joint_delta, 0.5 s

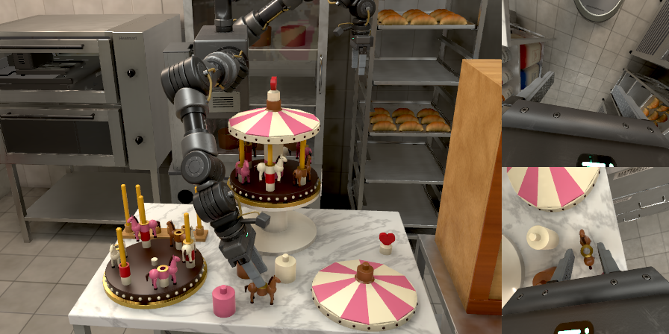R joints 47 110 -114 70 6 36 -88, 152 -853 75, 47 -6 -88, -13 -99 0, 44. L joints 131 -10 -115 70 -75 48 168, 527 -25 362, 0 0 -100, 0 100 0, 110. Torso joints 825. Base. Camera 137 -1786 755, 0 92 -40, 100 -1 -2

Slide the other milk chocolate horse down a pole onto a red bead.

R559467410476540479515500 B500500500
